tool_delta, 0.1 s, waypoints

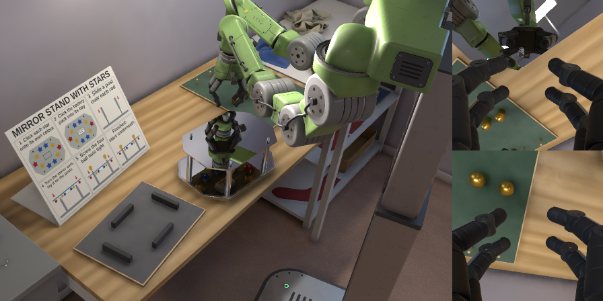R 93 1000 1652, 0 100 0, -42 0 -91, 42, tips 18 -29 147, 18 29 146, -18 29 147, -18 -29 147. L 84 1000 1466, 0 100 0, -99 0 -14, 42, tips 18 29 146, 18 -29 146, -18 -29 147, -18 29 147. Base. Camera 1172, 5 64 77, 100 -8 0

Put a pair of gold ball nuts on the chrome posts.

R500501500500499501499t500500500i500500500m500500500r500500500 L501500500500500499501t500500500i500500500m500501500r500500500 B507421509
